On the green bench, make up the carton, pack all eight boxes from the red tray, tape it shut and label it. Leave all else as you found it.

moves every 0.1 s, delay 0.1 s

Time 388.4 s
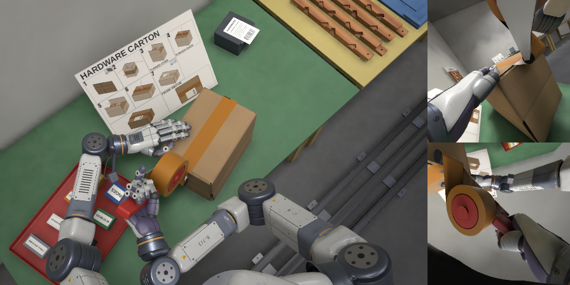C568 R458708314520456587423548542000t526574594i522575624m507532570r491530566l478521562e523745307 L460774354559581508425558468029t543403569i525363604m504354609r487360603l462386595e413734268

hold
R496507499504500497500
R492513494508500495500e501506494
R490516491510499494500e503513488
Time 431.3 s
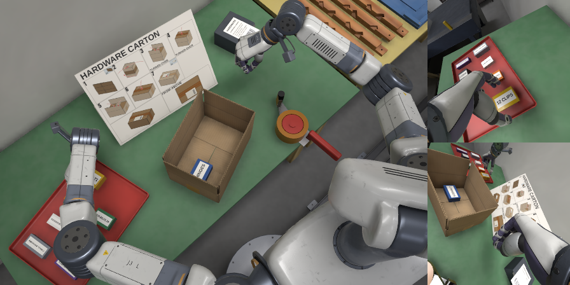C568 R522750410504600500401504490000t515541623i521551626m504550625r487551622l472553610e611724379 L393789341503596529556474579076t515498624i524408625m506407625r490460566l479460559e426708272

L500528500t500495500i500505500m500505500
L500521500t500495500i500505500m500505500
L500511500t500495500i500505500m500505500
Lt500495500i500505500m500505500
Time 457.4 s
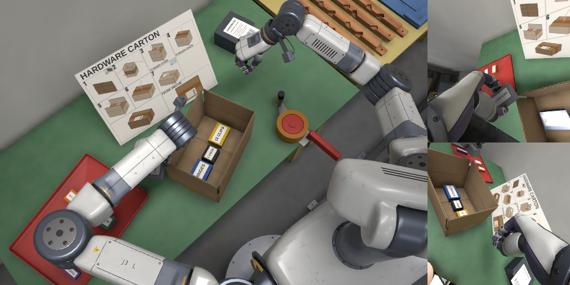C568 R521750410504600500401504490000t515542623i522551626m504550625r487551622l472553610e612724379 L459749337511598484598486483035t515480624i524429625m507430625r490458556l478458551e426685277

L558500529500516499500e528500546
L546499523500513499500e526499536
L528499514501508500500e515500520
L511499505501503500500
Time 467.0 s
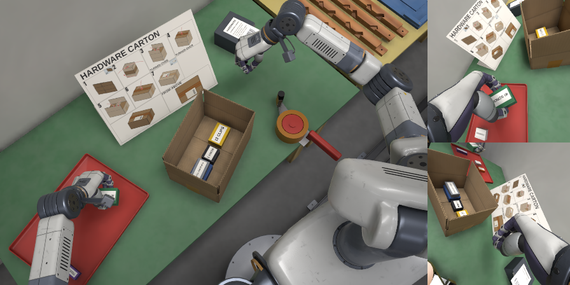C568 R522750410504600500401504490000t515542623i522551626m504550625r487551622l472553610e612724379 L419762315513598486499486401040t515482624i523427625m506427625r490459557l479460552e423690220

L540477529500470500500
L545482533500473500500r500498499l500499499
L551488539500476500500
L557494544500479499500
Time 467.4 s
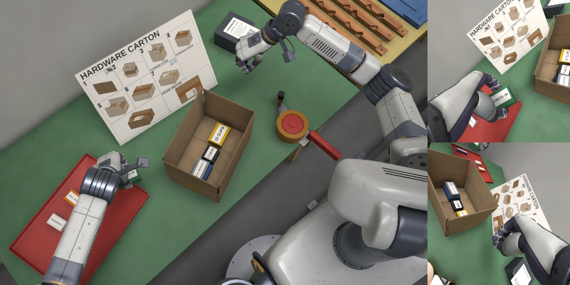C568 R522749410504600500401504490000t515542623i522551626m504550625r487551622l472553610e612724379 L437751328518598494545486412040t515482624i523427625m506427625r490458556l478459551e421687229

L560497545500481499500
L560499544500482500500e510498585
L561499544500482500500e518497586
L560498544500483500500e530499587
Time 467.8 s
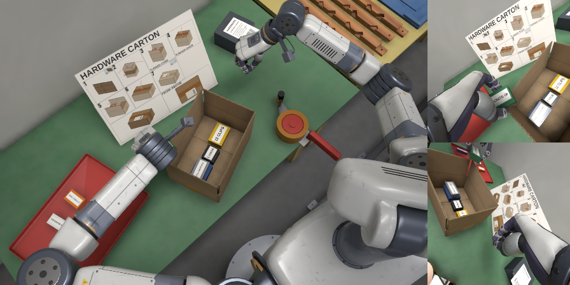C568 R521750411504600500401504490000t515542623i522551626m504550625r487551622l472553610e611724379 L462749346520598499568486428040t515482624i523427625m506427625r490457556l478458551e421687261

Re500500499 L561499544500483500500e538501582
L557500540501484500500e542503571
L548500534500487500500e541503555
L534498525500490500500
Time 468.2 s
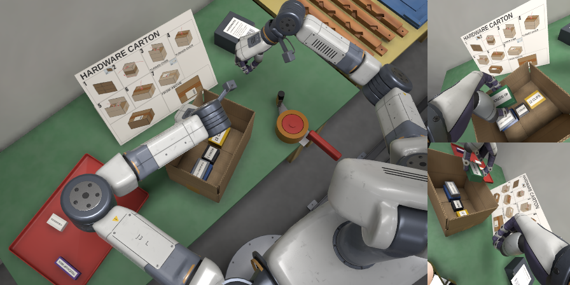C568 R521750410504600500401504489000t515542623i522551626m504550625r487551622l472553610e611724379 L484749363519598503582486445040t515482624i523427625m506427625r490457556l478458551e436687295

L517499512
L504498503
hold
hold
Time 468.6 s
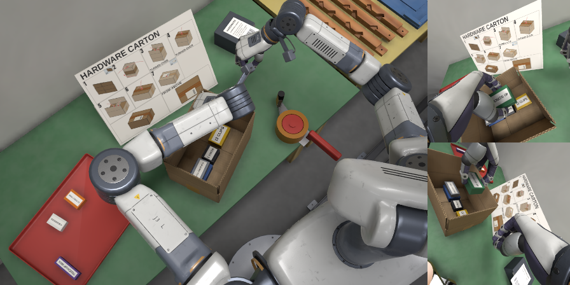C568 R522749411504600500401504490000t515542623i522551626m504550625r487551622l472553610e611725379 L496748371518598506588486455040t515482624i523427625m506427625r490457556l478458551e445688305

hold
hold
L500513500
L500528500
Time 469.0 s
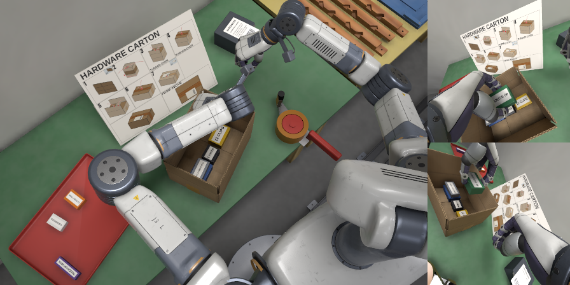C568 R522750411504600500401504490000t515542623i522551626m504550625r487551622l472553610e611725379 L496749371519598506588486455040t515482624i523427625m506427625r490457556l478458551e445688305

L501540502
L503545506e508524506
L505546509e511523508
L507545512e514524509
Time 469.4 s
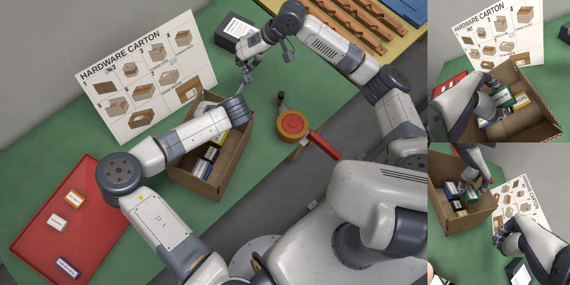C568 R521750410504600500401504490000t515542623i522551626m504550625r487551622l472553610e611725379 L496761372519598505588486455040t515482624i523427625m506427625r490457556l478458551e447696306

L507544512e516526509
L506542511e516524508
L503538507e513522505
L501531503e509518502
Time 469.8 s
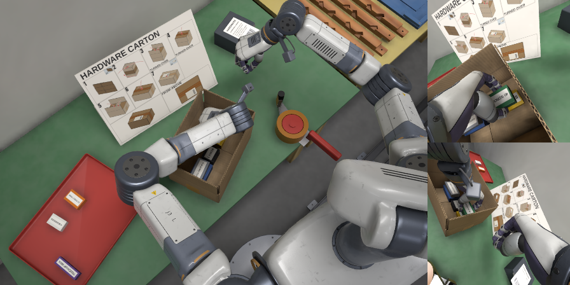C568 R522750411504600500401504490000t515542623i522551626m504550625r487551622l472553610e611725379 L499780377519598505588486455040t515482624i523427625m506427625r490457556l478458551e453707310

L500524501e505512500
L501517500
L500509500
hold
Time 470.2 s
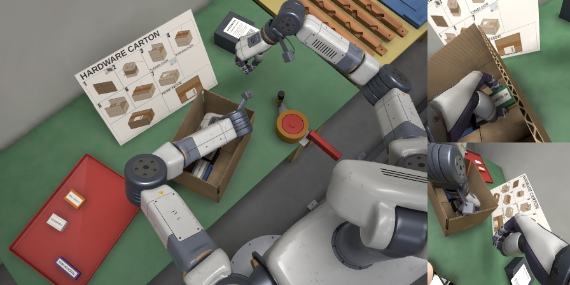C568 R521750410504600500401504490000t515542623i522551626m504550625r487551622l472553610e611725379 L499793378519598506588486455040t515482624i523427625m506427625r490457556l478458551e456712311

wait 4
L499500500
hold
hold
hold
Lt500491499i500505499m500504499
Lt500501500i500501500m500501500
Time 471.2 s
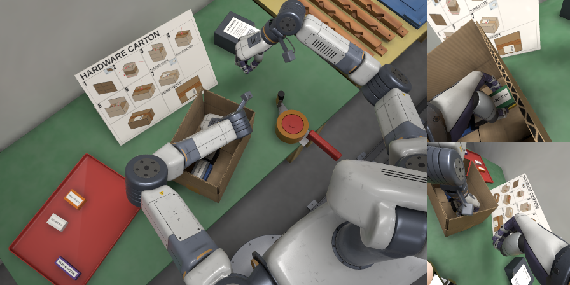C568 R522750410504600500401504490000t515542623i522551626m504550625r487551622l472553610e611725379 L499794378519598506588486455040t515482624i523427625m506427625r490457556l478458551e456713310

Lt500502500i500498500m500498500
Lt500504500i500495500m500496500
Lt500509500i500488500m500488500r500501502l500501501
Lt500513500i500486500m500486500r500503503l501502505
Lt500509500r500502506l500501504
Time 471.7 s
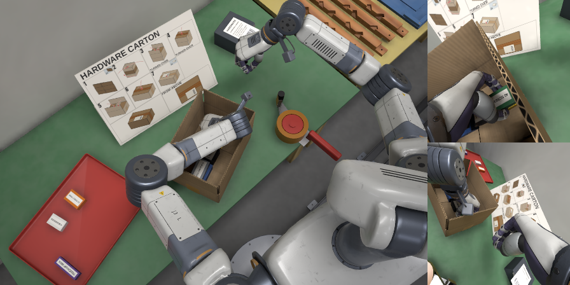C568 R522750410504600500401504490000t515542623i522551626m504550625r487551622l472553610e611725379 L499794378519598506588486455051t515487625i524422625m506422625r490457556l478458551e456713310

Lt500503500r500501504l501502504
Lr500500503l500501504
Lr500500502l501501504
Lr500500502
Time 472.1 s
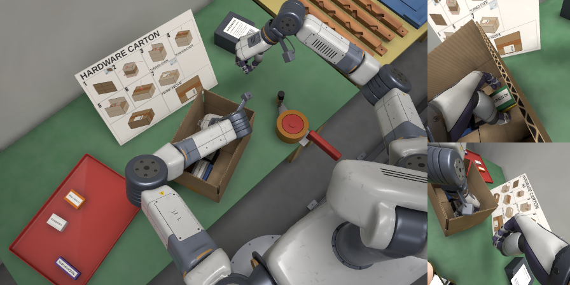C568 R522750410504600500401504490000t515542623i522551626m504550625r487551622l472553610e611725379 L499794378519598506588486455069t515496625i523411625m506411625r490459561l479461556e456713310

Lr500500502
L500492500r500500502l500500501
L500478499r500500502
L499463497r500500502
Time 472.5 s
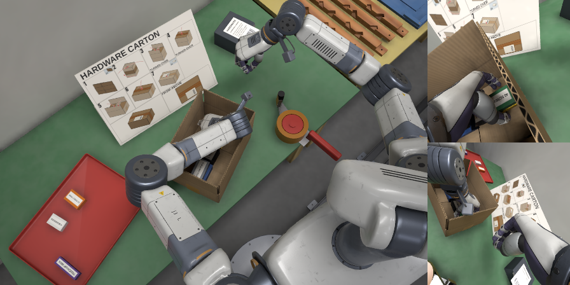C568 R522750411504600500401504490000t515542623i522551626m504550625r487551622l472553610e611725379 L499793378519598506588486455069t515495625i523411625m506411625r490460564l479461559e456712310

L496452493e486473496
L494443488e481465492
L492436484e480462489
L487435482500498500500e478463484
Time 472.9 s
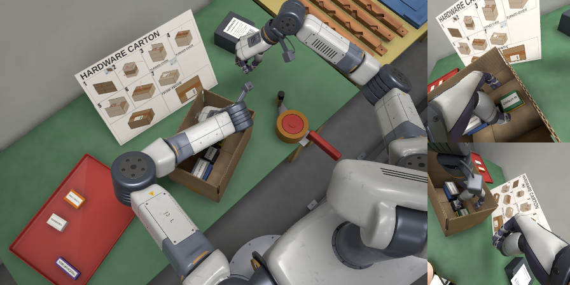C568 R522750411504600500401504490000t515542623i522551626m504550625r487551622l472553610e611725379 L498774375519598506588486455069t515495625i523411625m506411625r490460566l479461559e450702308

Re500501500 L481436483500495500500e480464482
L468451479499491500500e477472475
L451475470499485500500e470487464
L438496463499481500500e466498454
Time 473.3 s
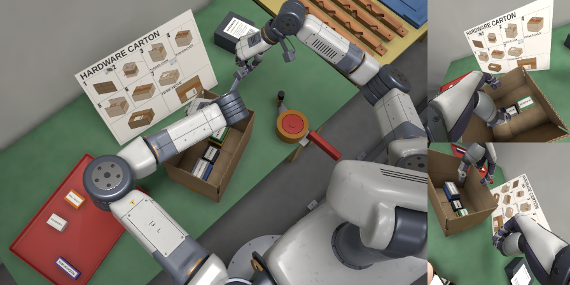C568 R522749411504600500401504490000t515542623i522551626m504550625r487551622l472553610e611726379 L489749368518598508591487461069t515495625i523411625m506411625r490460566l479461559e441687301

L434503461499480501500e468500450
L434504461499480501500e474501451
L436502462499480501500e477499449
L436504461499480501500e480501447
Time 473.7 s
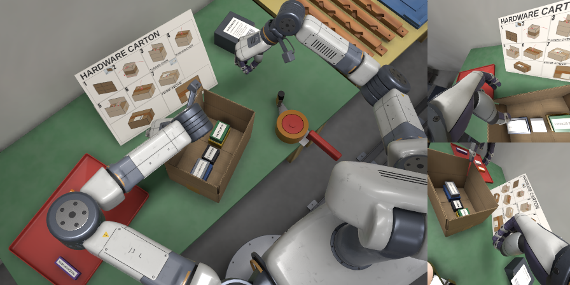C568 R521750410504600500401504490000t515542623i522551626m504550625r487551622l472553610e611726379 L462748352515598512598487488069t515495625i523411625m506411625r490460566l479461559e427687280

L436505461499480501500e485503449
L435506463500479501500e489504452
L434509464500478501500e493505457
L435514465499477501500e496504465
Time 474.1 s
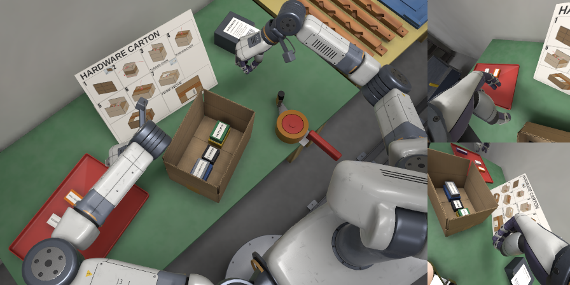C568 R522750410504600500401504490000t515542623i522551626m504550625r487551622l472553610e611726379 L435750336510598515598488517069t515495625i523411625m506411625r490460566l479461559e421688259

L436519466499477501500
L436523468499475502500
L437527470499475502500
L438528471500475502500e500508495
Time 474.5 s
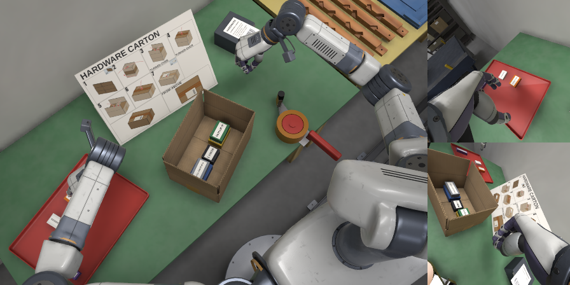C568 R522750410504600500401504490000t515542623i522551626m504550625r487551622l472553610e611725379 L407758322503599516586489550069t515495625i523411625m506411625r490460566l479461559e419691246

L437528471500474501500e500506502
L439530472500475501500
L443535474500477502500
L458539480499483502500
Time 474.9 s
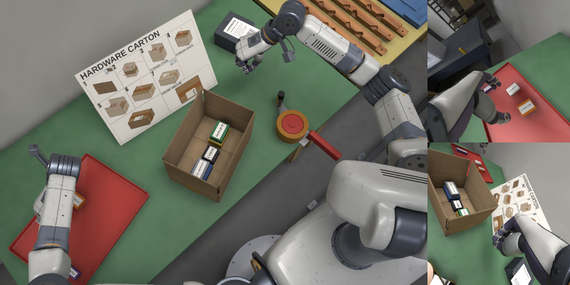C568 R522750410504600500401504490000t515542623i522551626m504550625r487551622l472553610e611726379 L380770309496599516562490578069t515495625i523411625m506411625r490460566l479461559e419695245

L478540490499491501500
L494530499500497501500
L501514502
hold
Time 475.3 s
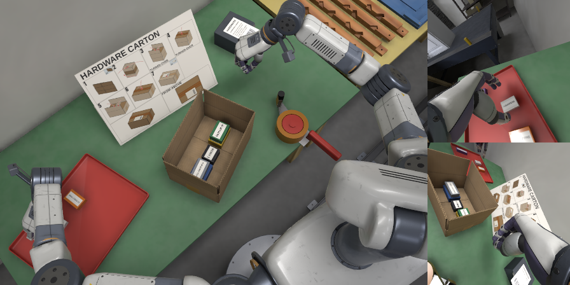C568 R521750411504600500401504490000t515542623i522551626m504550625r487551622l472553610e611726379 L368785304493599514549491587069t515495625i523411625m506411625r490460566l479461559e420703252

hold
hold
L501513500500501500500t500496500i500505500m500505500
L501526500
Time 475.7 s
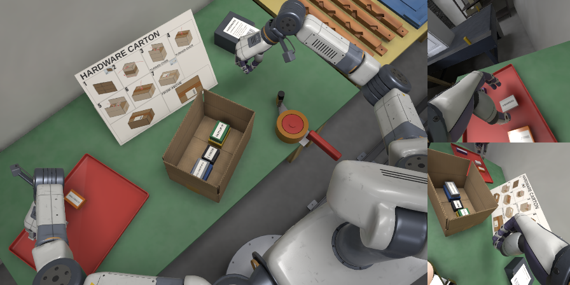C568 R522750410504600500401504490000t515542623i522551626m504550625r487551622l472553610e611726379 L369786304492599514549491587069t515495625i523411625m506411625r490460566l479461559e421703252

L502532500500502500500i500505500m500505500e503513512
L501531500t500497500i500505500m500505500
L501527500t500497500i500505500m500505500
L501521500t500497500i500505500m500505500
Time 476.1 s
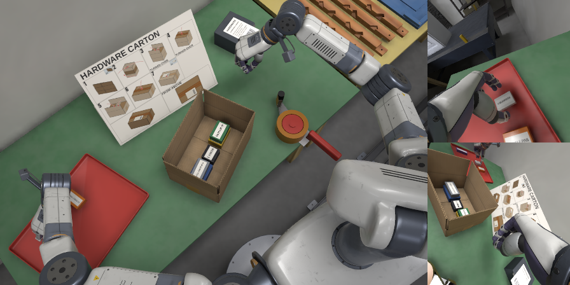C568 R521749411504600500401504490000t515542623i522551626m504550625r487551622l472553610e611725379 L369798304492599515551491586059t515491625i523417625m506417625r490460566l479461559e422708256

L500511500t500496500i500505500m500505500
L500504499t500496500i500505500m500505500
Lt500496500i500505500m500505500
Lt500496500i500505500m500505500
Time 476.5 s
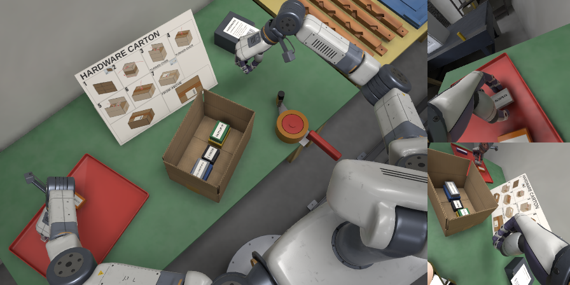C568 R521750411504600500401504490000t515542623i522551626m504550625r487551622l472553610e611725379 L369803304492599515551491586049t515487625i523423625m506423625r490460566l479461559e423711258

Lt500495500i500505500m500505500
Lt500495500i500505500m500505500
Lt500495500i500505500m500505500
Lt500495500i500505500m500505500
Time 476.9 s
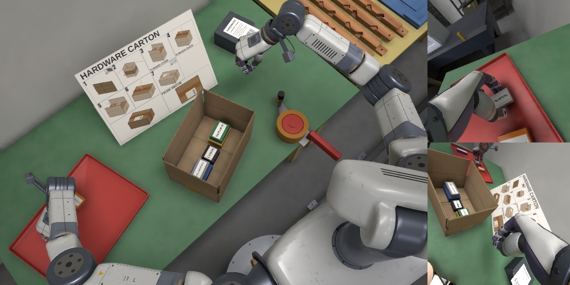C568 R521750411504600500401504490000t515542623i522551626m504550625r487551622l472553610e611725379 L369803304492599515551491586038t515482625i523429625m506429625r490460566l479461559e423711258

Lt500495500i500505500m500505500
Lt500498500i500501500m500501500
Lt501491498i500503499m500503498r500500499l500500499
Lt501484496i499506498m500506497r500500497l501500497
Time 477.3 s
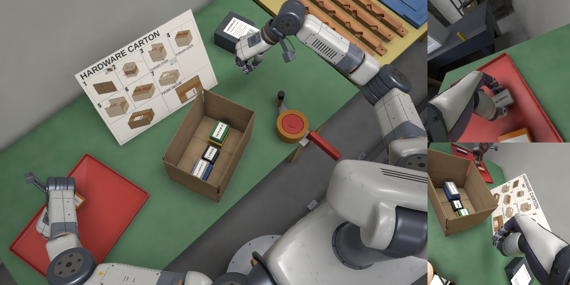C568 R522750410504600500401504490000t515542623i522551626m504550625r487551622l472553610e611725379 L369803304492599515551491586033t515480625i524433626m506433626r490460566l479461559e423711258

Lt501481495i499508497m500508496
L500498500t501483496i499509498m500508497r500500497
L500486500t501483496i499510497m500510497r500500497l501500497
L500471500i499510498
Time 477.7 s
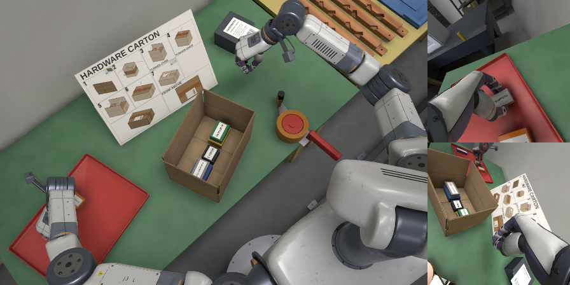C568 R521750411504600500401504490000t515542623i522551626m504550625r487551622l472553610e611725379 L370803304492599515551491586030t515478624i524433625m507433625r491460562l479461557e423711258

L502455501500501500500r500500497
L507446504500504499500m499509497r499500497l500500498e493471481
L520446510500510499500
L535451516500516500500
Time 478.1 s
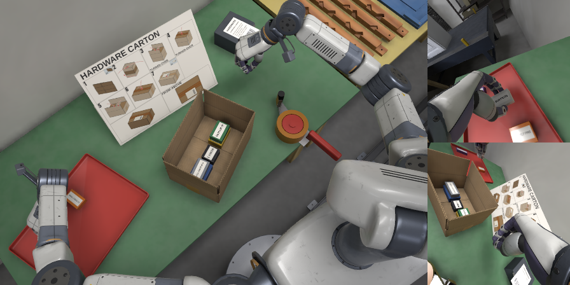C568 R521750410504600500401504490000t515542623i522551626m504550625r487551622l472553610e611725379 L372783305493599515554491583030t515478624i524433626m507433625r490460559l479461553e420702251

L547460521500522500500r500499498l500499499
L554466525500526500500
L557470528500528500500e499487495
L557471528499528499500r500499499l500499499
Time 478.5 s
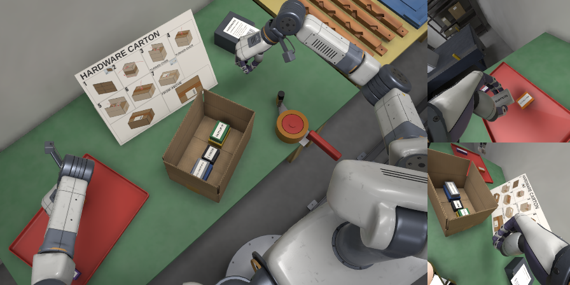C568 R522750410504600500401504490000t515542623i522551626m504550625r487551622l472553610e611725379 L392766314498599517578491561030t515478624i524433626m506433625r490459557l479460552e419695243

L558471528499527499500
L558473528500526499500
L559477529500526499500r500499499l500499499e500492517
L560482529500524499500e501492525
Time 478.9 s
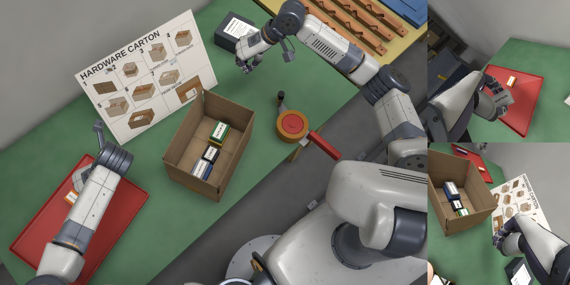C568 R522749410504600500401504490000t515542623i522551626m504550625r487551622l472553610e611726379 L416755326504599516596491527030t515478624i524433626m506433625r490459557l478459551e419691245

L562488531500521500500e502493533
L563493531500519500500e505496541
L563496531500518499500e508498545
L563498530500517499500e511498547
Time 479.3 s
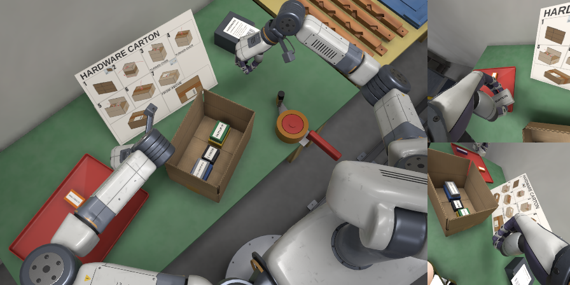C568 R521750411504600500401504490000t515542623i522551626m504550625r487551622l472553610e611726379 L443750338509599514600492497030t515478624i524433626m506433625r490458556l478458551e421688258

L564500530500517499500e515499550
L563499530500517500500e521500553
L563498531500516500500e524500551
L562500529500516499500e528501549
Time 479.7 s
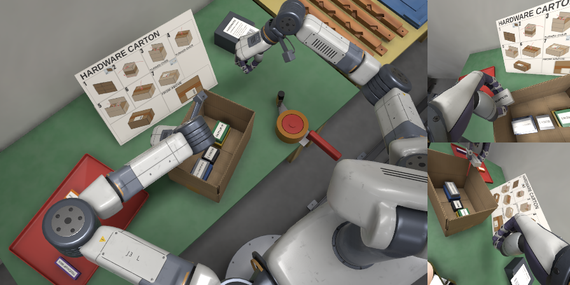C568 R521749411504600500401504489000t515542623i522551626m504550625r487551622l472553610e611725379 L470749351512599511596492472030t515478624i524433626m506433625r490458556l478458551e427687280

L551500524500513499500e524501538
L538497519501510500500
L522500510501506500500
hold
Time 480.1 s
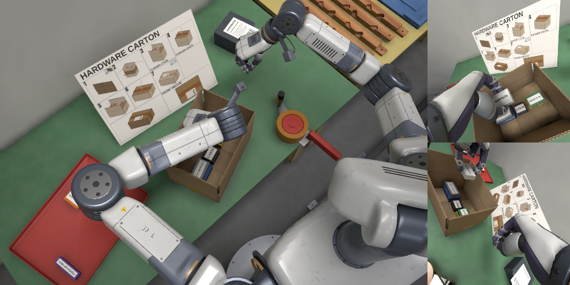C568 R522750411504600500401504489000t515542623i522551626m504550625r487551622l472553610e611725379 L490749360513599509589492456030t515478624i524433626m506433625r490458556l478458551e438687297

hold
hold
hold
L500513500
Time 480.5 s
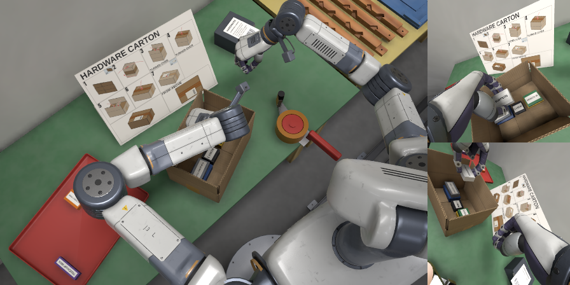C568 R521750410504600500401504489000t515542623i522551626m504550625r487551622l472553610e611725379 L490749360514599509589491455030t515478624i524433626m506433625r490458556l478458551e439688298

L500527500
L500539500t502483496r499499500
L500545500e504523503
L500548500e504522503
